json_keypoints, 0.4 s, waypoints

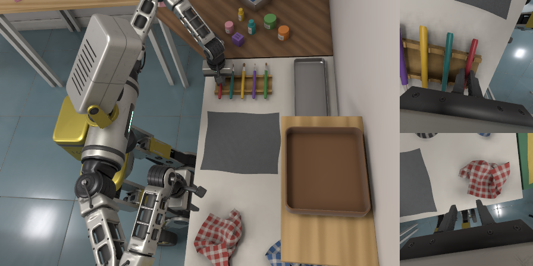R 316 -201 161, 26 0 -97, 0 -100 0, 45. L 338 330 28, 0 0 -100, -100 0 0, 10. Base. Camera 549 -502 1222, -20 44 -88, 98 10 -17
{"right": {"points": [285.5, -201.4, 277.4, 316.5, -168.5, 161.6, 316.3, -233.5, 161.3]}, "left": {"points": [338.5, 329.9, 147.8, 323.2, 330.0, 27.9, 352.9, 329.9, 27.8]}, "base": [0.0, 0.0, 0.000]}

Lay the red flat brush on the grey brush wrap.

{"left": {"points": [339.1, 326.6, 158.6, 325.0, 326.8, 38.6, 352.2, 326.6, 38.5]}}
